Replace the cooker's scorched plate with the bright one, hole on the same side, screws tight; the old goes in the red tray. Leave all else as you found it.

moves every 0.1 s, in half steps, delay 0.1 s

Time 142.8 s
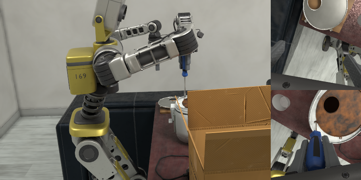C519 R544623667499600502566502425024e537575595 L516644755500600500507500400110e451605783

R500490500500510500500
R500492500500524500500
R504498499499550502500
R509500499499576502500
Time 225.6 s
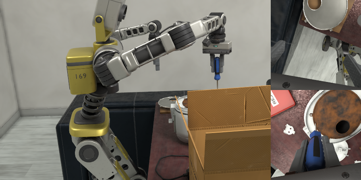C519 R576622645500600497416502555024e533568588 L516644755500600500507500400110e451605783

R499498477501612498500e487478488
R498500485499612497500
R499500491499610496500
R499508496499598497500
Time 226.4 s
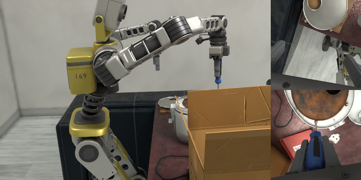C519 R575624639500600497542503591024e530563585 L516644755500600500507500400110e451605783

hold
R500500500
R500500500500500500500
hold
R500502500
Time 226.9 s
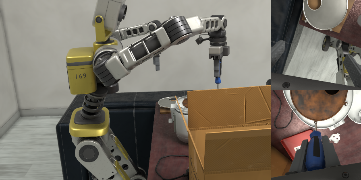C519 R575623639500600497542503591024e530562585 L516644755500600500507500400110e451605783

R499504502
R500504500
R500504500
R500506500
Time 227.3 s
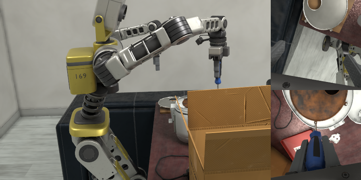C519 R575624639500600497542503591024e530563585 L516644755500600500507500400110e451605783

R500510500
R500512500499502502500
hold
hold
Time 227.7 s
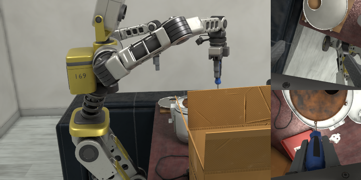C519 R575624640500600497543503590024e530563586 L515644755500600500507500400110e451605783

hold
R500512500500492500500
R499512497502484501500
R499512489508488500500
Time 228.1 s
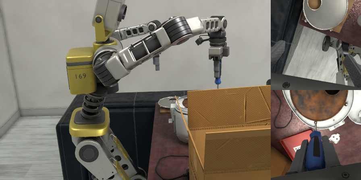C519 R575624640500600497540503592024e530563586 L515644755500600500507500400110e451605783

R499512483513490500500
R500512487510466501500
R499512496502436501500e503510490
R500512508492424500500
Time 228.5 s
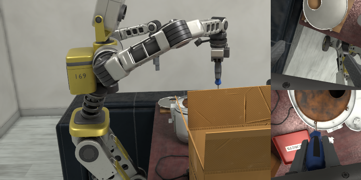C519 R575624637500600504521496598024e530565579 L515644755500600500507500400110e451605783

R498512514485420500500
R499512510490410499500
R498512499497396501500
R500512494502390501500
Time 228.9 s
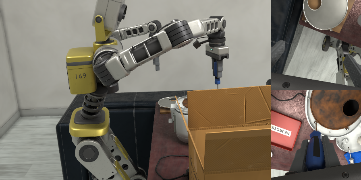C519 R575624639501600497450503587024e531567582 L515644755500600500507500400110e451605783

R500512494502388501500
R501512496500388500500e504516487
R501512496498388499500
R501512496500388500500
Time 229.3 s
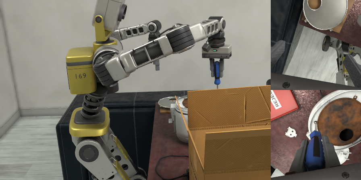C519 R574624638502600500406502533024e532569580 L515644755500600500507500400110e451605783

R503512497500388500500
R503512497500388500500
R503512497500388500500
R505512497500388500500e504516495
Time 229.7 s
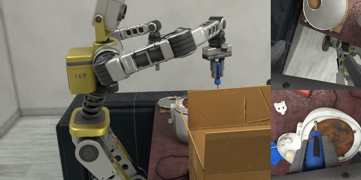C519 R575624638502600501416502446024e533574577 L515644755500600500507500400110e451605783

R504512499500388500500e503514497
R504512499500388500500e504516499
R504512499500388500500
R506512502500388500500
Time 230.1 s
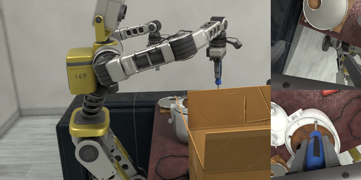C519 R575624637501600502472502404024e534575577 L515644755500600500507500400110e451605783

R506512502500390500500
R503512503500402500500
R503512503500420500500
R501512503502452501500
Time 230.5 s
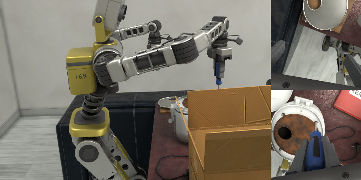C519 R576624638499600502544502410024e535579578 L515644755500600500507500400110e451605783

R502512501502480501500
hold
hold
R500504500500510500500
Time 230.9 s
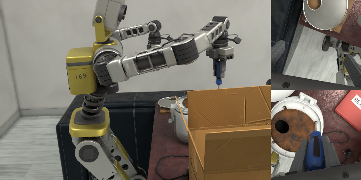C519 R576624638499600502556502417024e535579579 L515644755500600500507500400110e451605783

R500498500500526500500
R502498501499552502500e497488501
R502498501499576502500
R500498500499596502500
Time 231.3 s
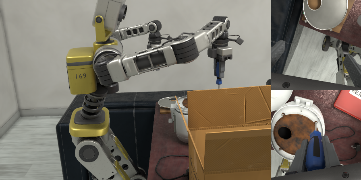C519 R576624638498600502531502405024e535578579 L516643755500600500507500400110e451605783

R500500500499608502500
R500500500497612501500
R500500500497612503500e494482505
R500498500497612503500
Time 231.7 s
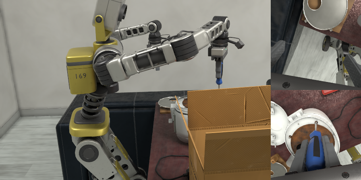C519 R576624638498600502445500417024e534575579 L516644755500600500507500400110e451605783

R500498500497614501500
R499500502497614501500
R499500502497614501500
R499500502497614501500
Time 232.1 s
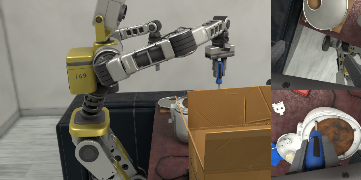C519 R576624638498600501403498476024e534573580 L516644755500600500507500400110e451605783

R500500500497612501500e494480506
R500500500496612501500
R499500502496614501500
R499500502496614501500
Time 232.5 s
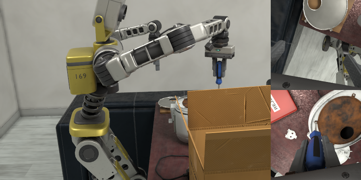C519 R576624638498600500417498556024e532569581 L516644755500600500507500400110e451605783

R500500500497614501500
R501498503496614501500e492478512
R499500502496614501500
R501500503496614499500
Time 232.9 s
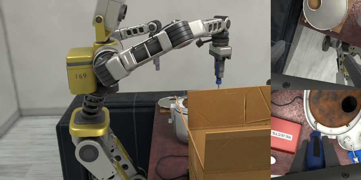C519 R576624638497600500498500600024e531565584 L516644755500600500507500400110e451605783

R500500500496612501500
R502498501496612501500
R499500502496614499500e489478515
R499500502496614499500
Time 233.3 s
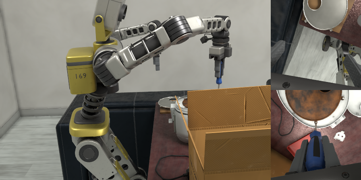C519 R576624639496600499566503575024e530562586 L516644755500600500507500400110e451605783

R500500500496610499500
R502500501496600499500e498492508
R500502500498582499500
R500504500498548499500
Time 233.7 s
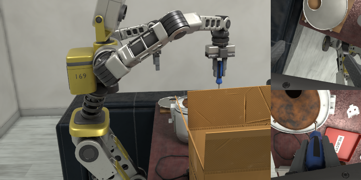C519 R577624639497600499600503501024e528558588 L516644755500600500507500400110e451605783

R500504500500518500500
R500508500
R500512500
hold
R500512500499498502500
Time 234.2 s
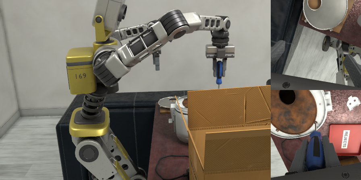C519 R576624639497600499600503493024e528558589 L515644755500600500507500400110e451605783

hold
hold
R499504497
R499498497
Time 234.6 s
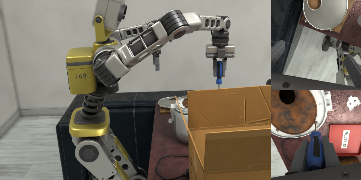C519 R577624639497600499600503493024e528558589 L515644755500600500507500400110e451605783

R499500497
R500504500
R500508500
R500512500
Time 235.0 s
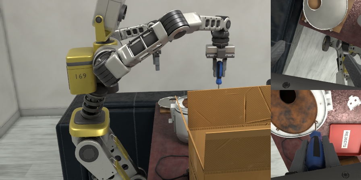C519 R576624639497600499600503494024e528558589 L515644755500600500507500400110e451605783

hold
hold
R502504501
R502498501
R502500501
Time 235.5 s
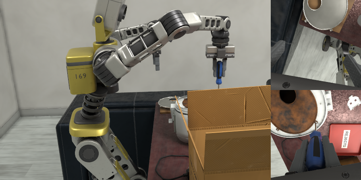C519 R576624639496600499600504494024e528558589 L516644755500600500507500400110e451605783

R500504500
R500508500
R500512500
hold
hold
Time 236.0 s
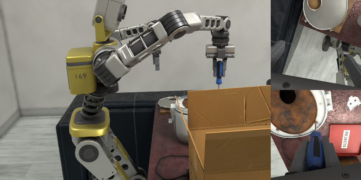C519 R576624639497600499600503494024e528558589 L515644755500600500507500400110e451605783

R500512500502474501500
R500512500503450499500
R492512498502462492500
R487512496504482487500
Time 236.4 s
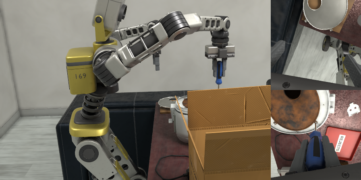C519 R576624639498600499599502515024e528559588 L515644755500600500507500400110e451605783

R489512496505482491500
R498512499501470498500
R509512505498450508500
R515512507494432513500
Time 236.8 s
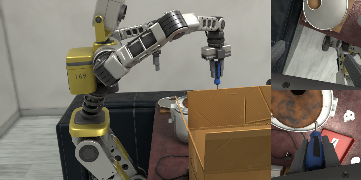C519 R575624638501600500592499538024e528559584 L515644755500600500507500400110e451605783

R509512505495412509500
R499512502499396502500
R496512499503390499500
R496512499502388501500
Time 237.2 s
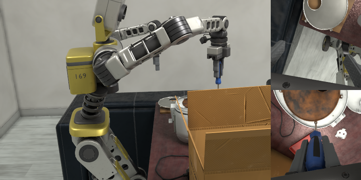C519 R576624639499600498555502584024e530563586 L515644755500600500507500400110e451605783

R498512499499388502500
R498512499500388500500
R499512497500388500500e504514487
R499512497500388500500e504514487
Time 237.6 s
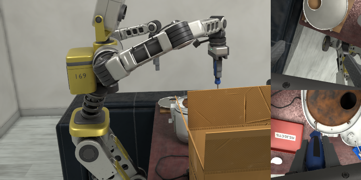C519 R575624639501600498467502594024e531567582 L515644755500600500507500400110e451605783

R499512497500388500500e504518487
R499512496500390500500e506520487
R501512496500390500500e506520487
R501512496499388502500e506522487
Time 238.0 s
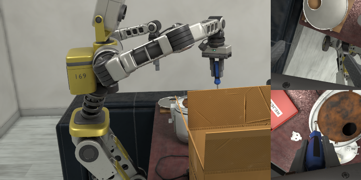C519 R574624638503600499414503551024e532569580 L515644755500600500507500400110e451605783

R501512496500388500500e505520489
R501512496500388500500
R503512497500388500500
R505512497499388502500
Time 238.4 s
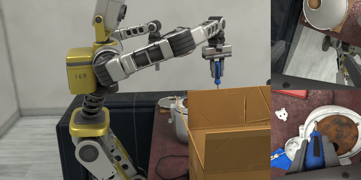C519 R575624638503600501407503463024e533573577 L515644755500600500507500400110e451605783

R505512497500388500500
R503512499500388500500
R504512499500388500500e504514499
R504512499500388500500e504514499
